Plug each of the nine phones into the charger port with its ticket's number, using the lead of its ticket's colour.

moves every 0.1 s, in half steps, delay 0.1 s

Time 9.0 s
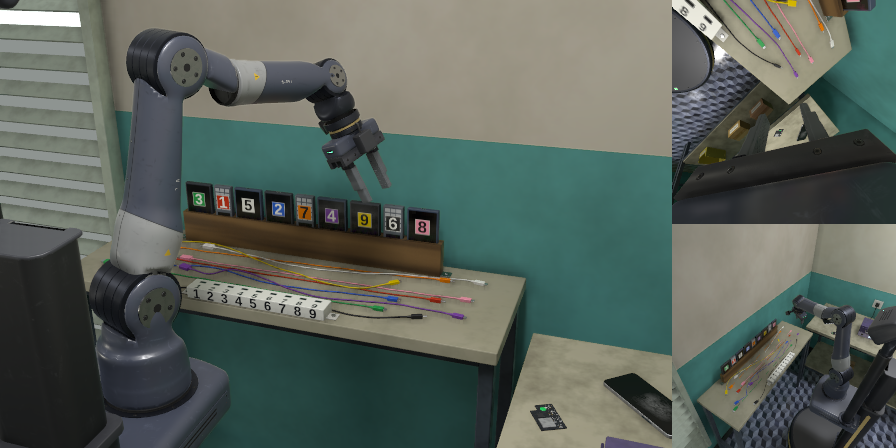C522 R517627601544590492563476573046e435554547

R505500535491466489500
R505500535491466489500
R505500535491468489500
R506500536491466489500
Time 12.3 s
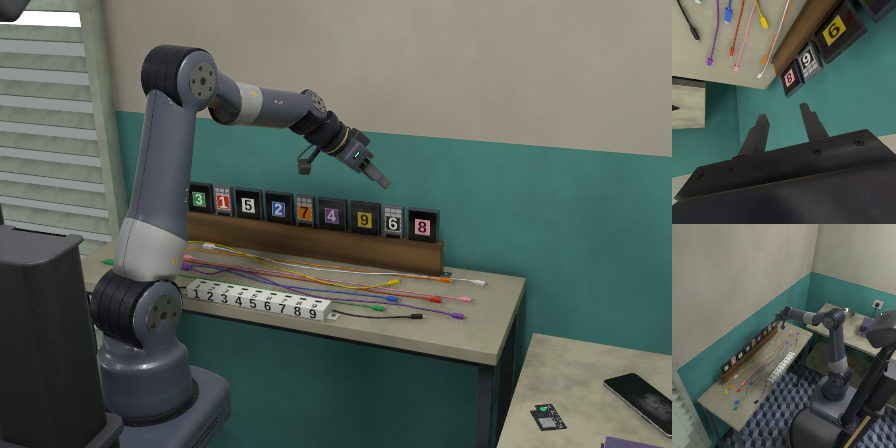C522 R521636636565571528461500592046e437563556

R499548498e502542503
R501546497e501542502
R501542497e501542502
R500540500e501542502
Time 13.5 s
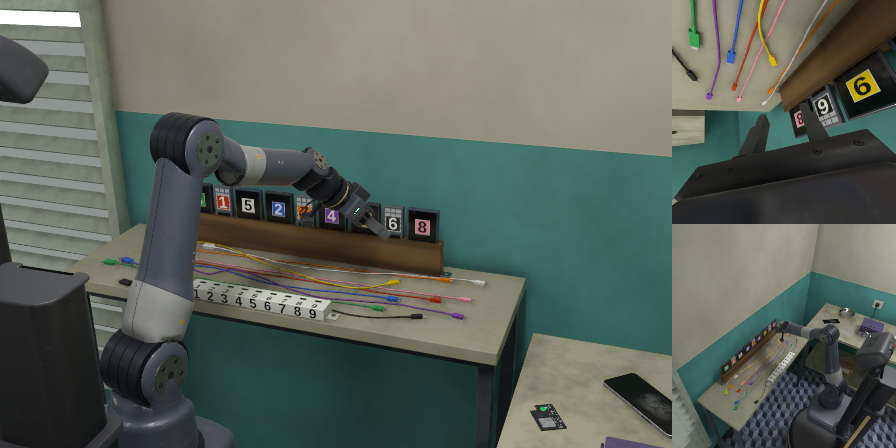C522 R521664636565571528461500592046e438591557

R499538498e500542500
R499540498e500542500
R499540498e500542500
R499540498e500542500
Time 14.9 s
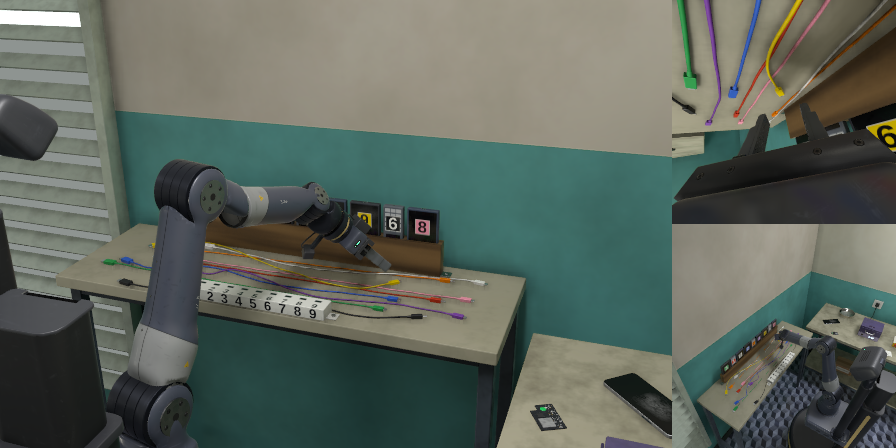C522 R521680636565571528461500592046e438608556

R525528506500496500500
R530536507500494500500
R526532508
R516520504500498500500
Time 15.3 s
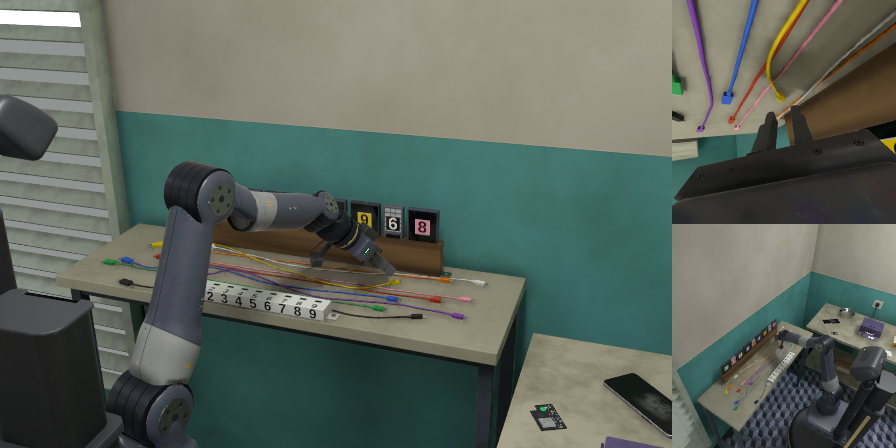C522 R527687638564571530458500591017e443611560

R507508500
R502502499
hold
hold
hold
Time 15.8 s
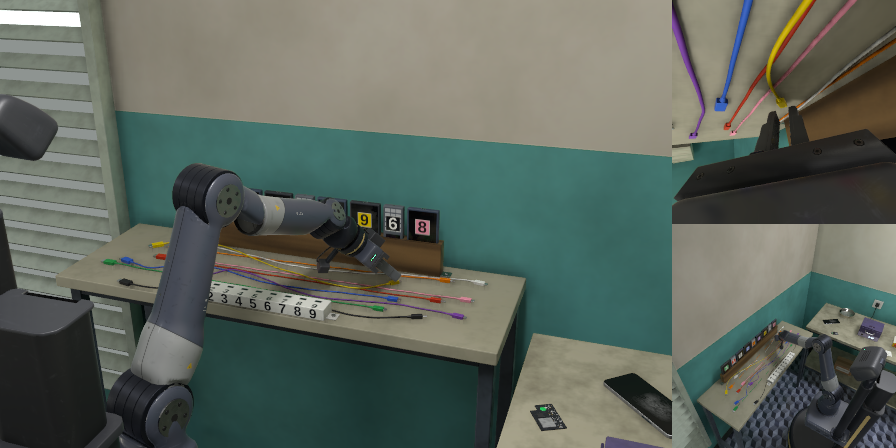C522 R528689639564571530457500590016e443612561

R499500498
R499502498
R500506500
R500508500
R499508498
R499508498
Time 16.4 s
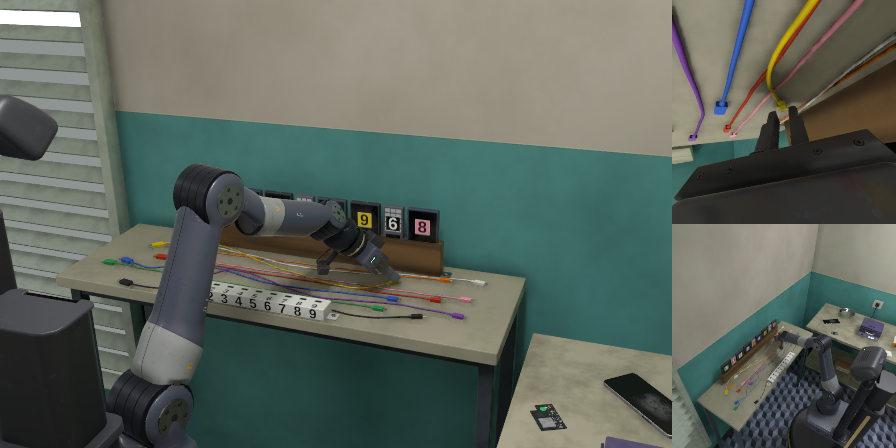C522 R528690639564571530457500590016e444612562

R499508498
R499508498
R501508497
R502508499
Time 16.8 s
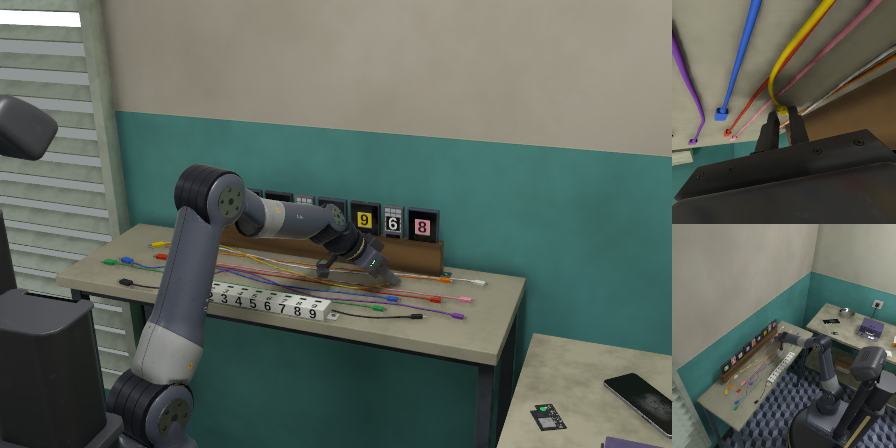C522 R528692639564571530457500590016e444612562

R499498498
hold
R500500500
hold
hold
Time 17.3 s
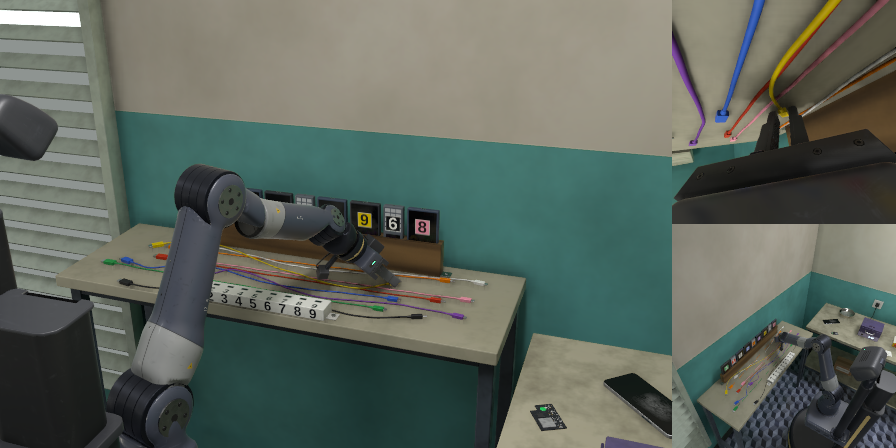C522 R528692639564571530457500590016e444612562

hold
R502498499500500500484
hold
hold
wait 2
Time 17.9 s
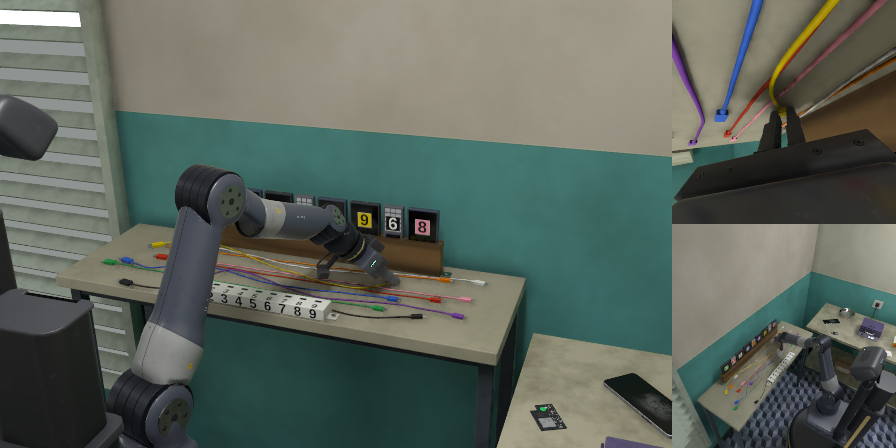C522 R528692639564571530457500590010e444612562

hold
R500486500
R498474501503502501500
R495466503508512505500
R493466504513520511500
R491466505517524516500
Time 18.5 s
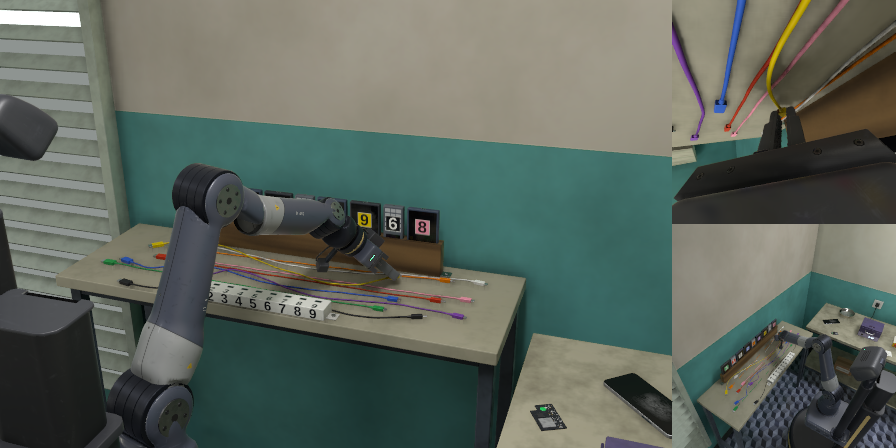C522 R528688639564571529461497592010e443612561

R491468508518524517500
R489470509518524517500
R489472509518524517500
R489472509519526519500
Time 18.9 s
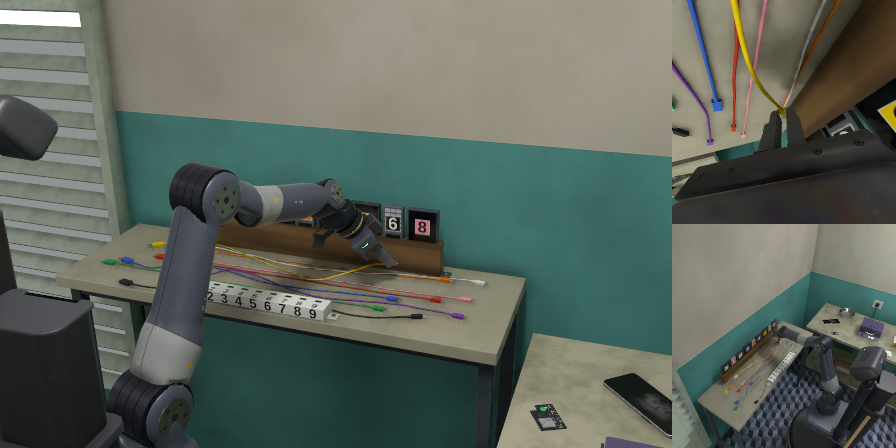C522 R526680641559576528482479596010e442611561

R489474509519524519500
R491476508519524519500
R491476508519524519500
R491476508519524519500
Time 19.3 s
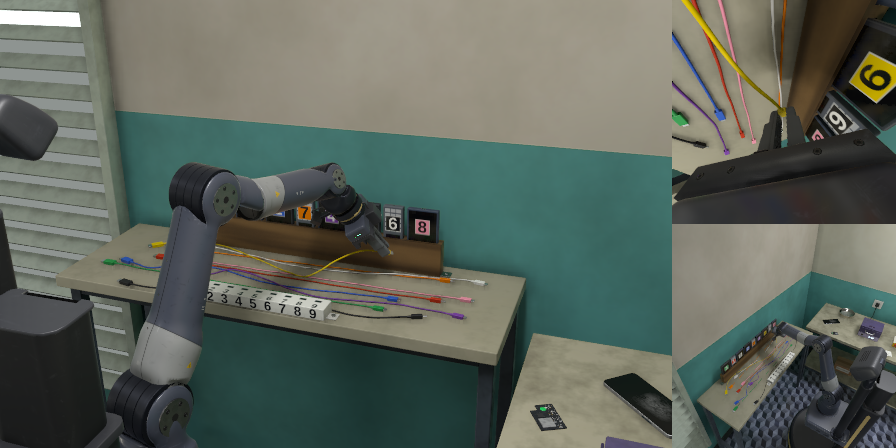C522 R523674643553580528504464593010e442611561

R491476508519524516500
R491476508519524516500
R491476508519526519500
R491476508519526519500
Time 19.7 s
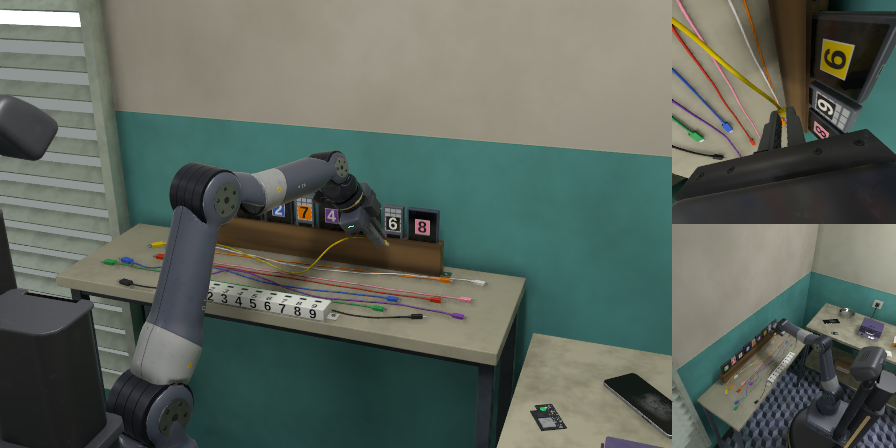C522 R521669646548582531527453584010e443611561

R491478508518524517500
R493478507520524518500
R493480507520524518500
R493478507518524517500
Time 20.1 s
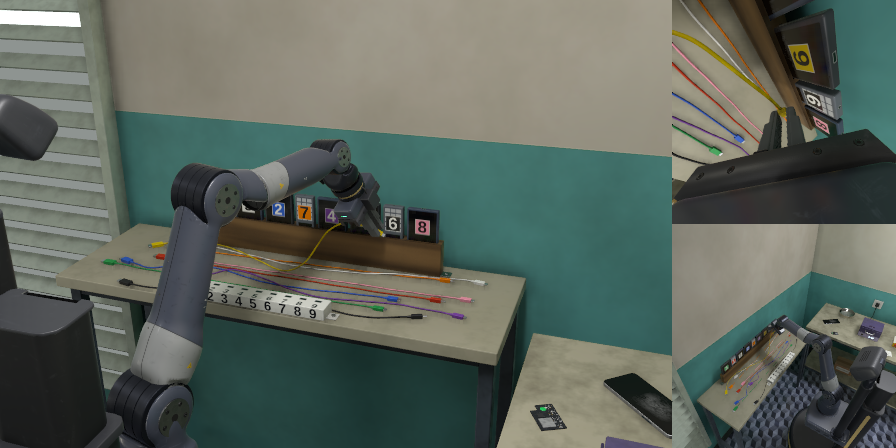C522 R519665648542584534549447570010e443611561

R491478508518524517500
R491480508519524519500
R494480509519524519500
R494478509519526519500
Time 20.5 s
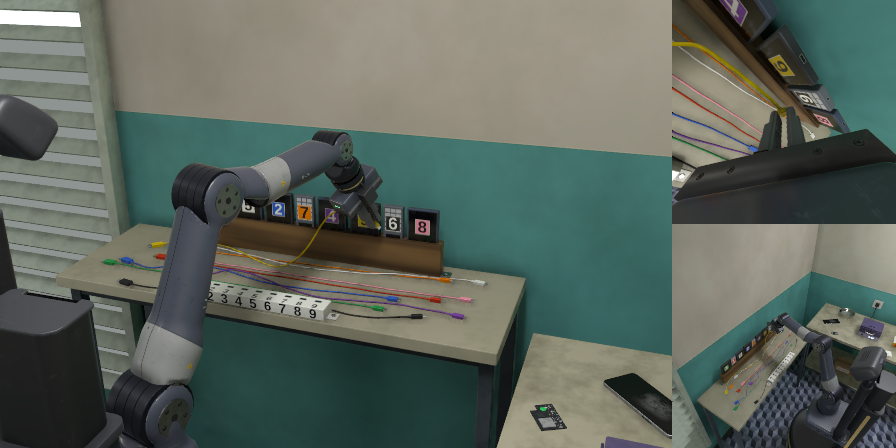C522 R518660650537584539567447551010e444611561

R492480510519524519500
R492480510519524519500
R492482510519524519500
R494480509519524519500
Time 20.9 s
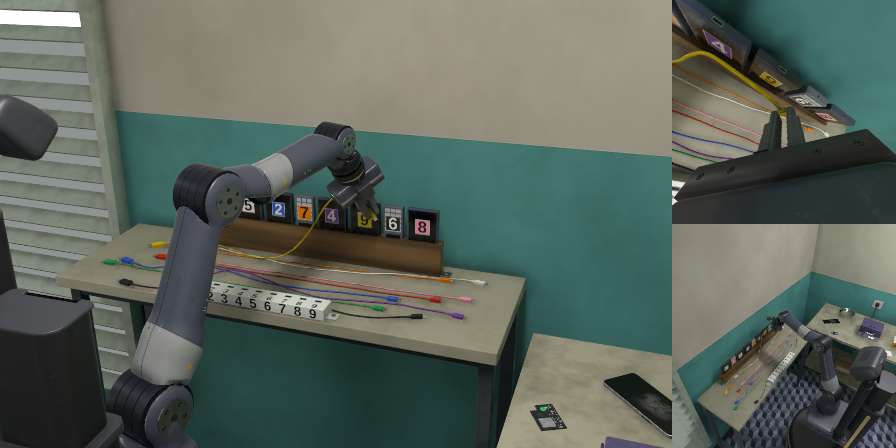C522 R516656652532584544583452530010e444612561

R494480509520524518500
R493482511520522518500
R493482511519522519500
R496482512520522521500
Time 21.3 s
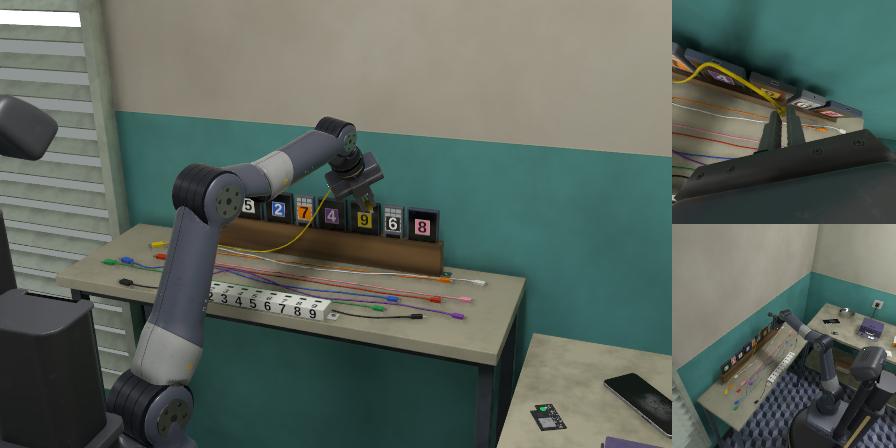C522 R514652655529581551592462508010e444611560

R496482512521522520500
R495482515521522520500
R495484515520522518500
R496488516520522518500
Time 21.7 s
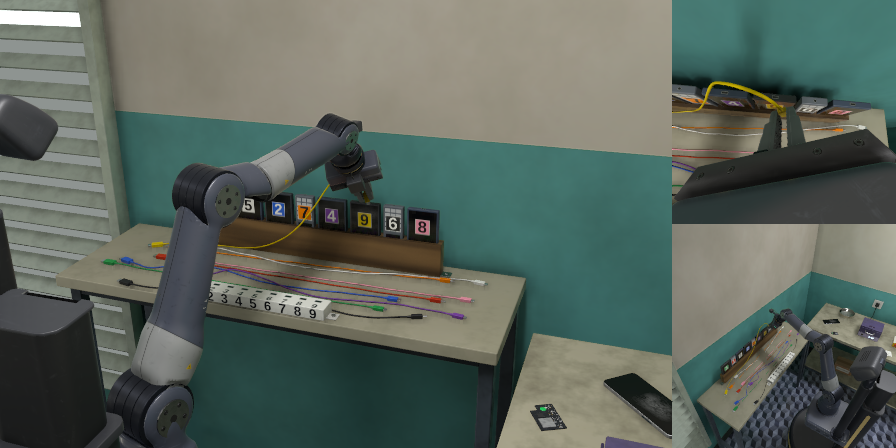C522 R514649657526577558596475489010e444611559

R496490516519522519500
R498492520519520519500
R501496521517518516500
R502500518512514512500
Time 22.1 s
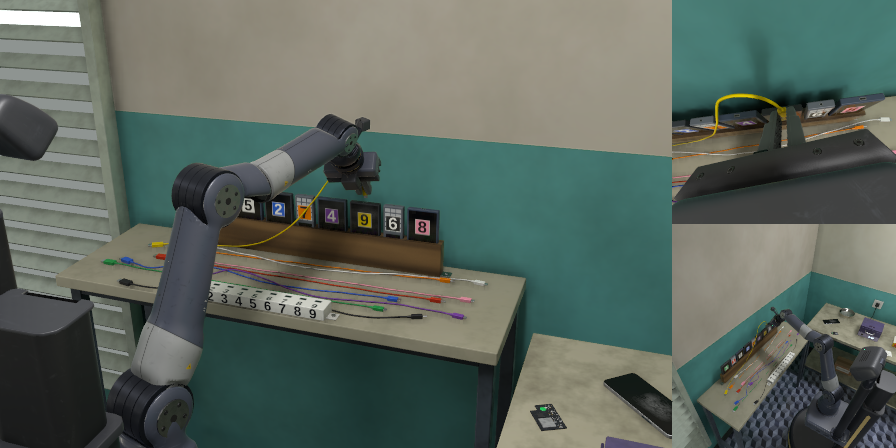C522 R513647662526572564595492471010e444611559

R504502514507510507500
hold
R500500500500502500500
R499498498
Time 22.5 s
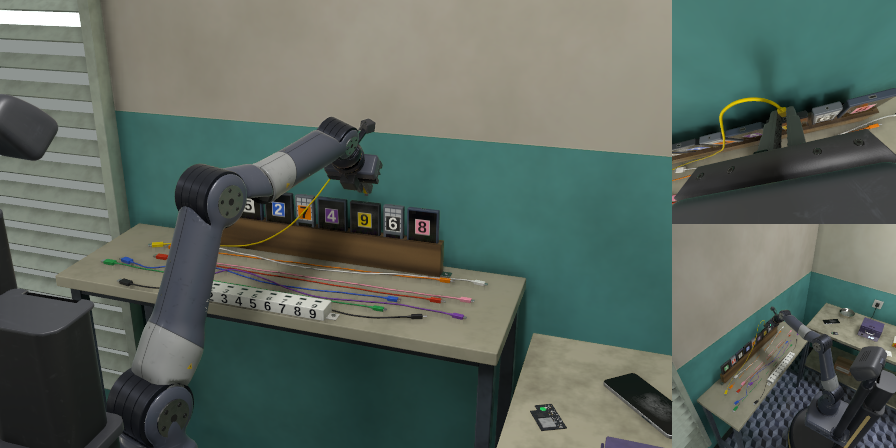C522 R514647665527570566593500463010e444612561

hold
hold
R499506498
R497512499502500499500
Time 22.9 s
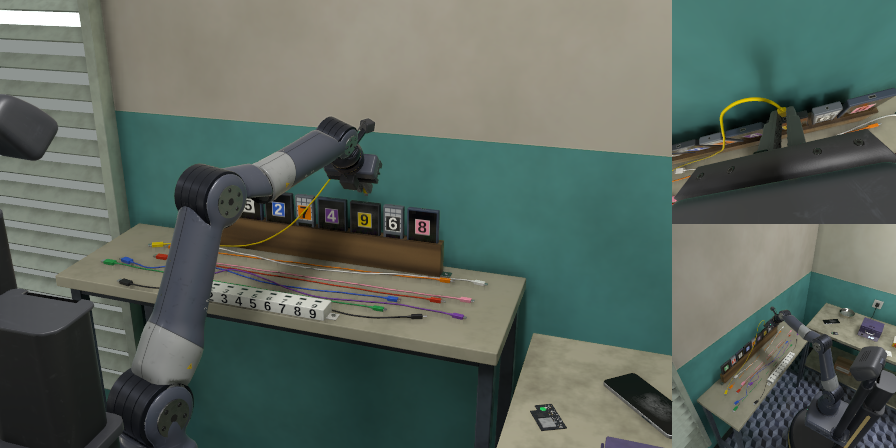C522 R514647665527570566593500463010e444612561

R497514499
R496514498
R497512499501500502500
R499508498
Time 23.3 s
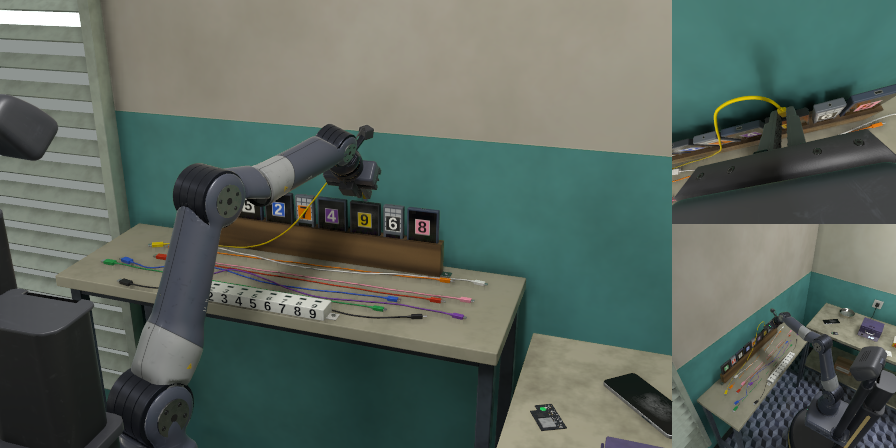C522 R513651665527569567593500463010e444611560

R501508497
R499508498
hold
hold
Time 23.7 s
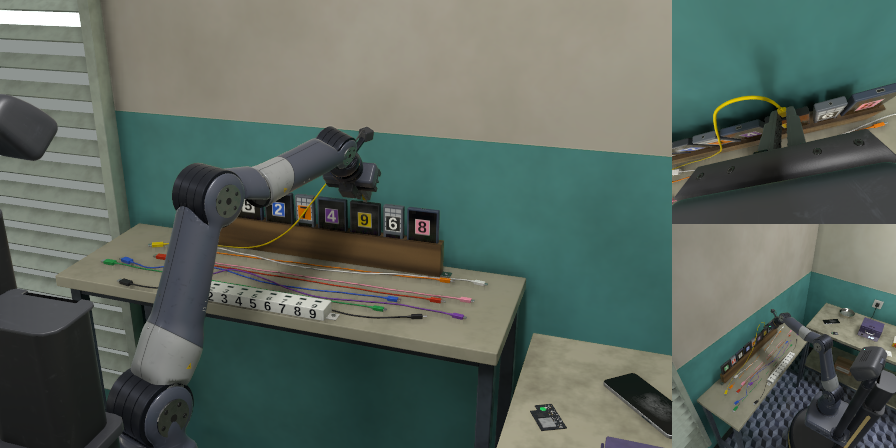C522 R513651665527568568593500462010e444611560

R500514500497500502500
R501522502495500503500
R501530502
R501534502493500504500
R502536503
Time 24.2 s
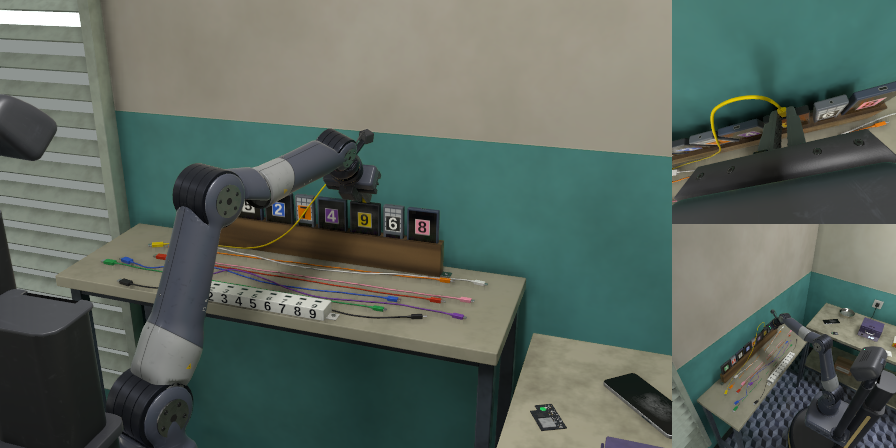C522 R513653665527569567593500462010e444612561

R502542503
R502544503491500505500
R502540503
R501526502492500502500
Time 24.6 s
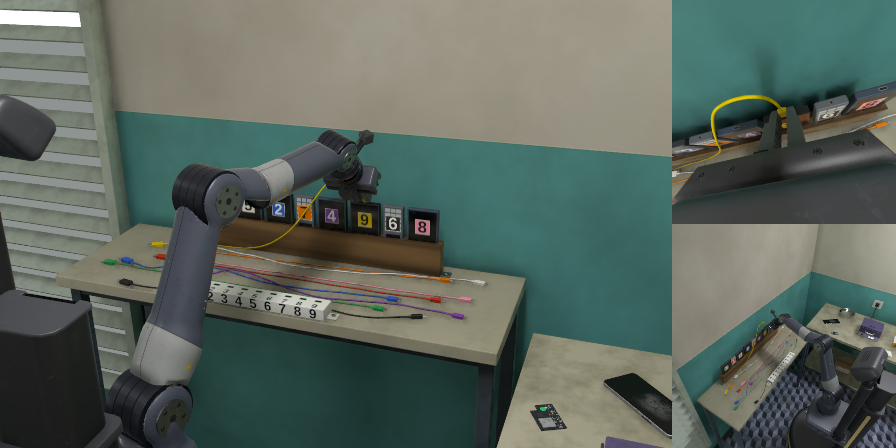C522 R513653665528568568593500462010e444611561

R500510500496500500500
R500502500
R499498498498500501500
R499496498
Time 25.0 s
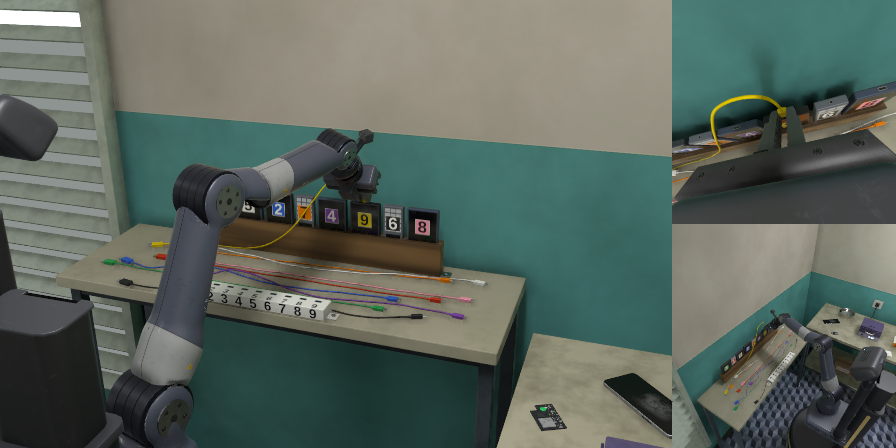C522 R513653665527569567593500462010e444612560

hold
hold
R499498498
R499498498500500500510
hold
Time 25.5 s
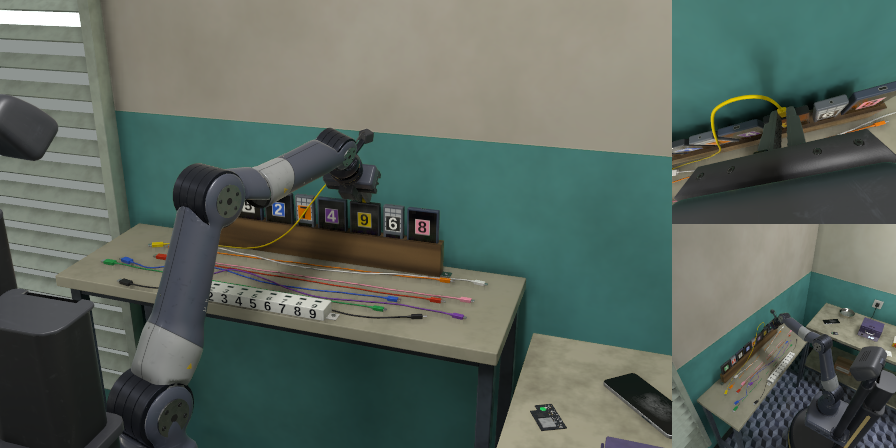C522 R513653665527569567593500462010e444611561

hold
hold
hold
R498488492
R496474486502500499526
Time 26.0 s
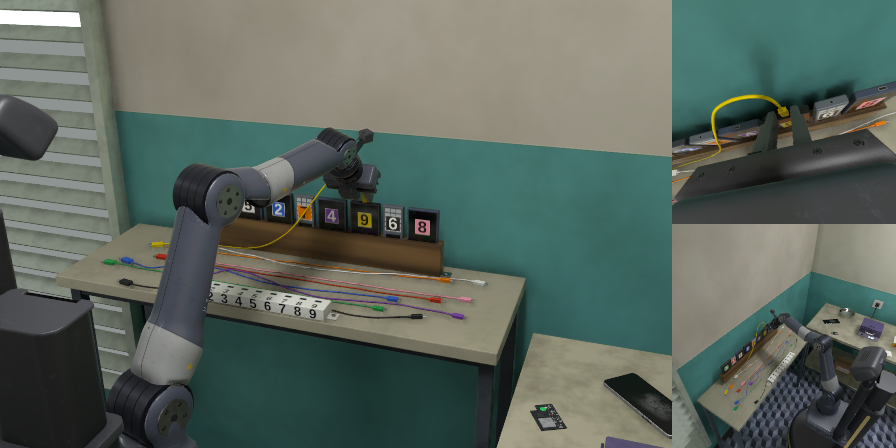C522 R513653665527570566593500462020e444611561

R495446484503504498500
R494426490502508496500
R484412500499510494500
R467414511499510494500
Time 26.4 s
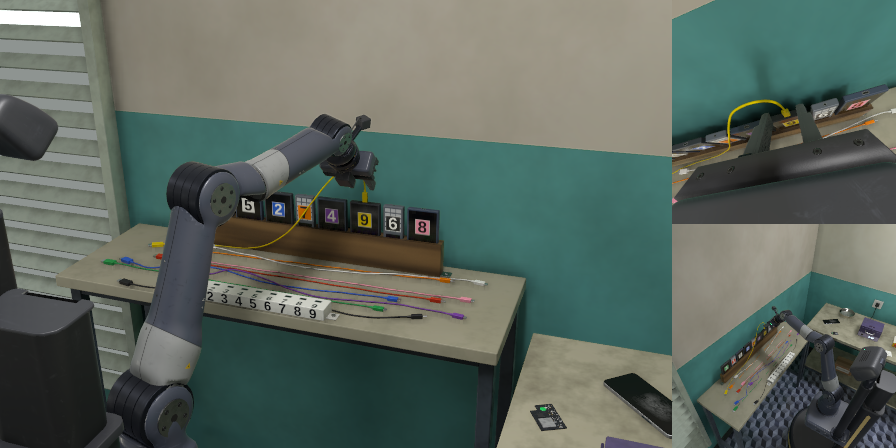C522 R512640663532568566591498458045e441610558

R440436518495508496500
R415466519492508498500
R405496521490508499500
R399516519489506502500
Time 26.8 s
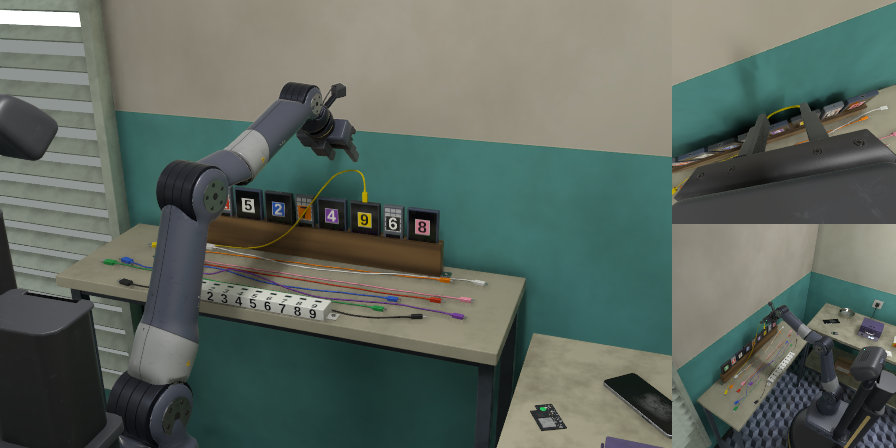C522 R500628666537569562588494453046e436609560

R403530517489506505500
R404536516489506505500
R405540518490506504500
R407542520493506504500
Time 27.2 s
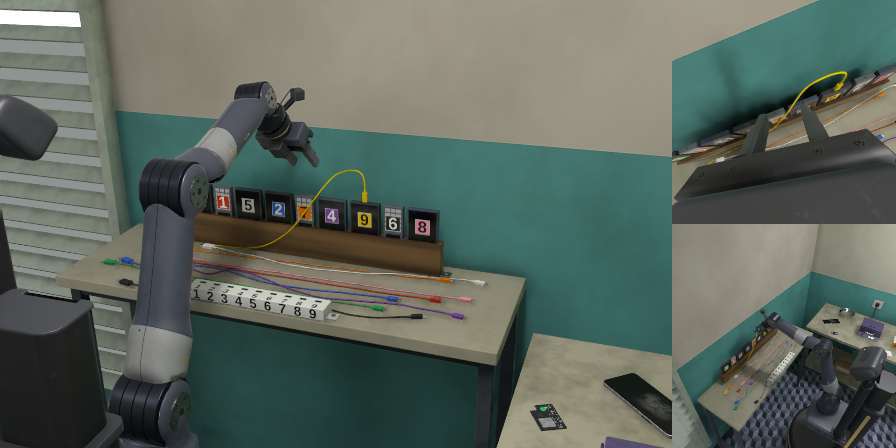C522 R478634670539575553586492449046e429608561

R408544521494506506500
R410544522494506506500
R409544523494506506500
R411544524496506505500
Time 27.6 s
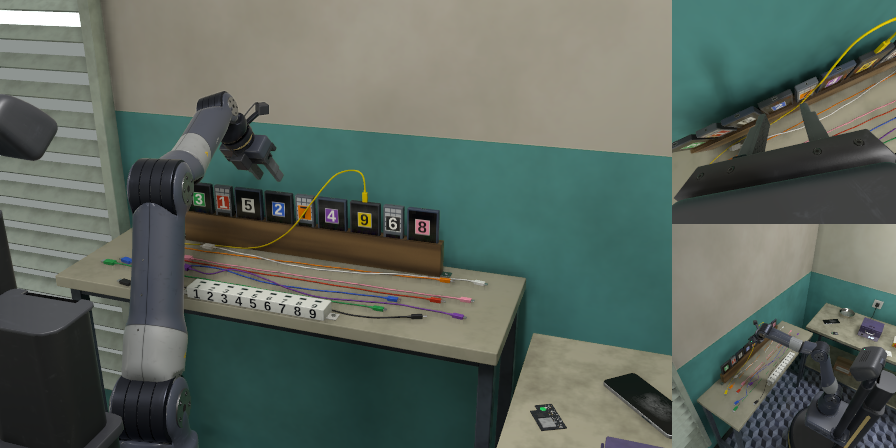C522 R455645676539579547583492445046e421610566

R412544525496508505500
R411544527499508505500
R413544530500508504500
R416544531500508504500
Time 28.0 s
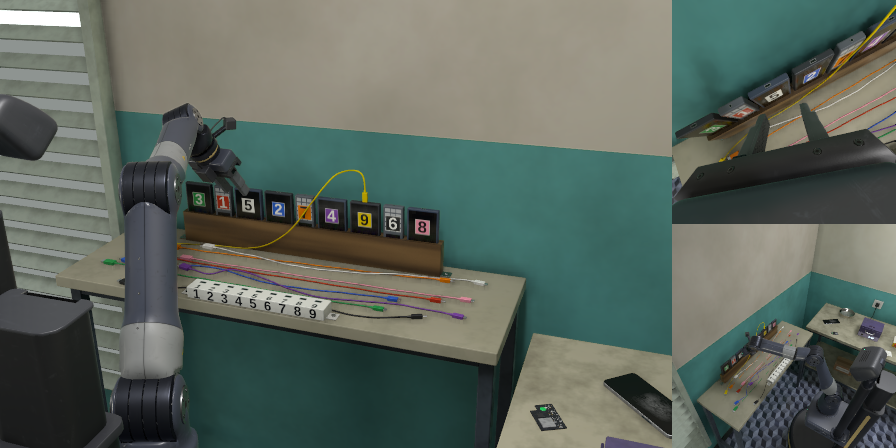C522 R435655683539582543580494440046e415614574

R415544533500508504500
R413544534501510502500
R416542535503512501500
R417542537504510502500
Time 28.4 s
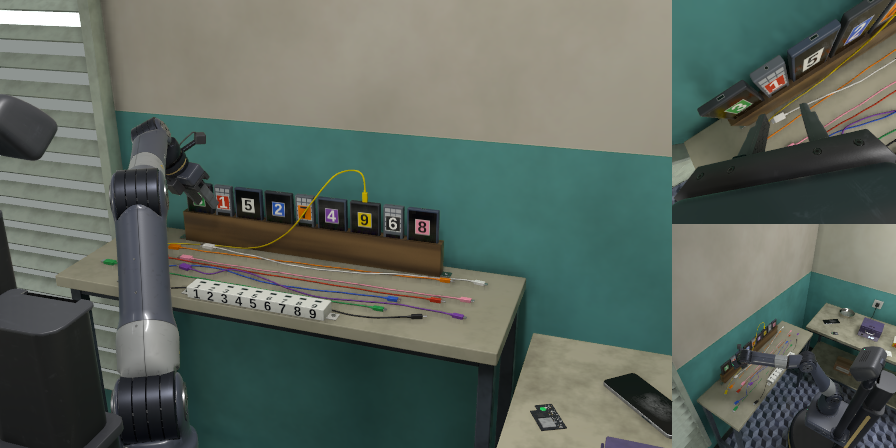C522 R416665690540582540575496434046e406622585

R418542538505510501500
R420544537507512500500
R427546533506514499500
R440544528506512499500
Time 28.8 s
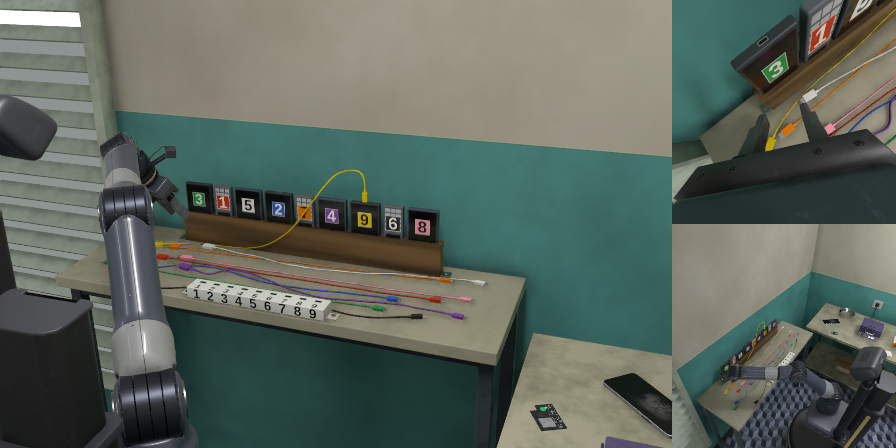C522 R398675699544581540569499427046e395636596

R460536515504508500500
R479524504
R492512498500502500500
hold
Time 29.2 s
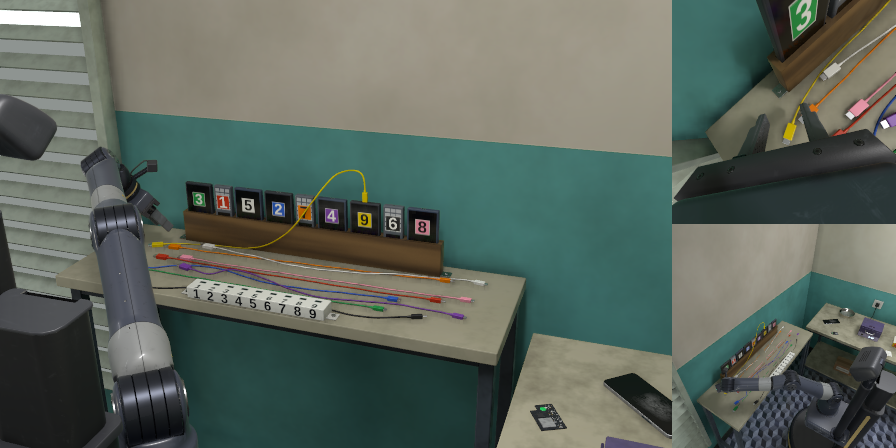C522 R390682702546580539564500424046e391643600

hold
hold
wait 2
R502496496
hold
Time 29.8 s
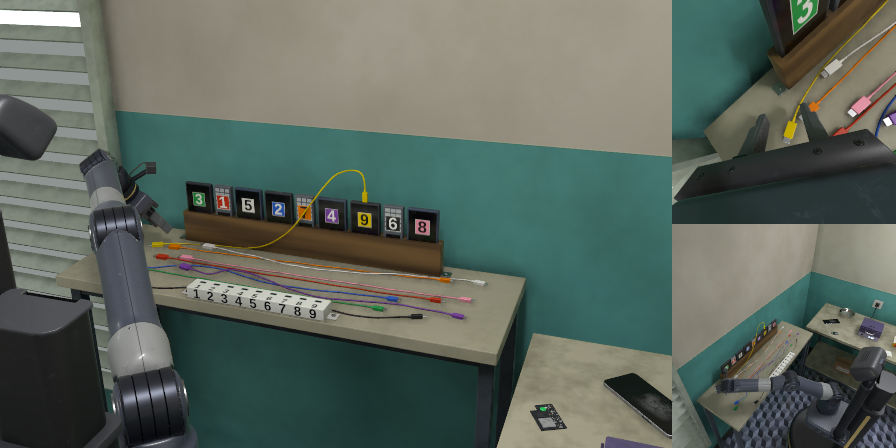C522 R390683702547580538564500423046e391643600

R503496498
hold
hold
R497504495498500504485
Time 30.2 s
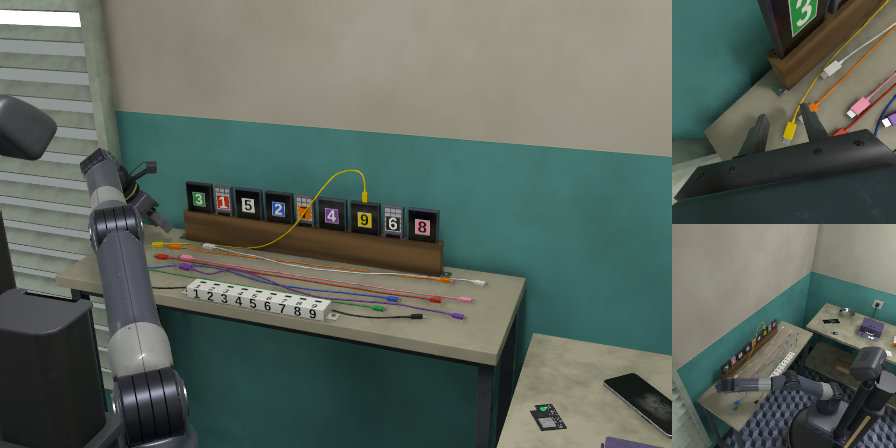C522 R391682702547580538564500423046e391643600

R492510491495500508500
R484518486489502513500
R480526482485502518500
R481530484487502517500
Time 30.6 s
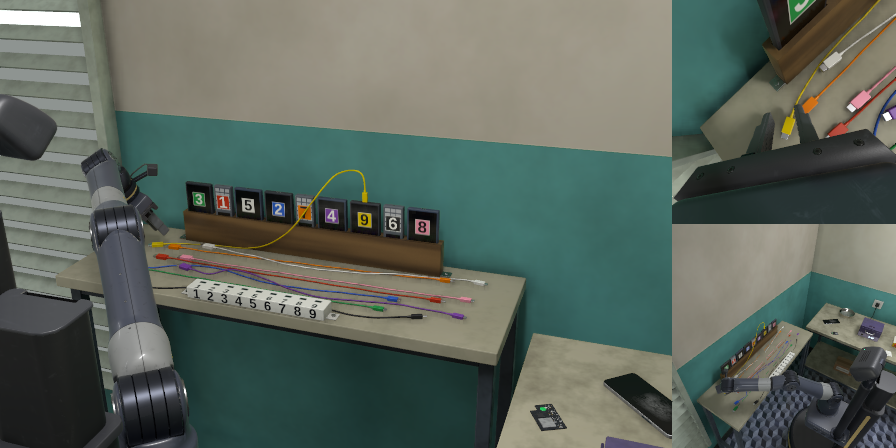C522 R388686700541585533564500423031e392645601

R484526486489502513500
R491522489492500510500
R497520495
R501516497
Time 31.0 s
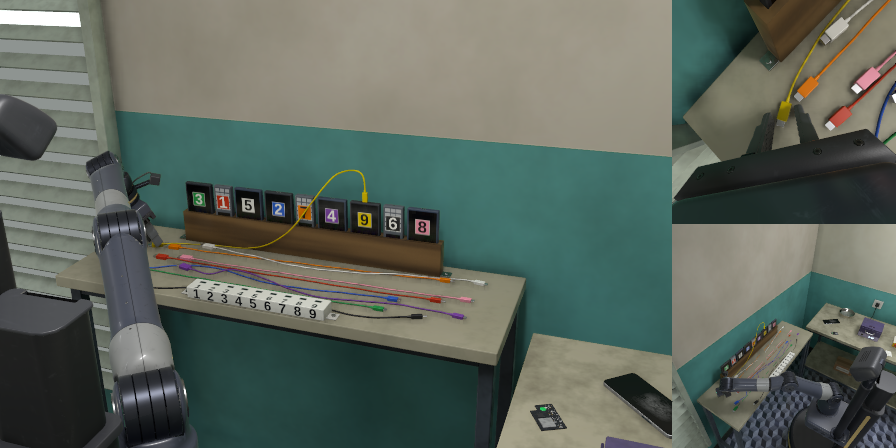C522 R385691698533590527563500422031e392647602

R501516497
hold
R501512497498500501469
hold
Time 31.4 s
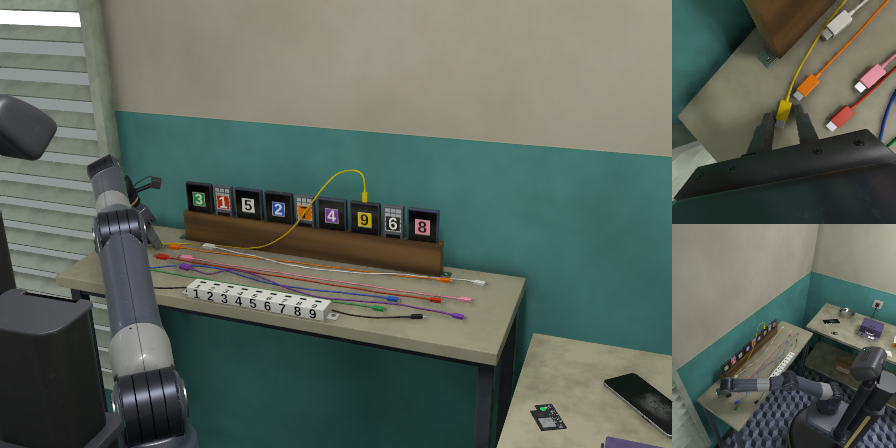C522 R385693698533590528563501423031e392646602

hold
hold
hold
hold
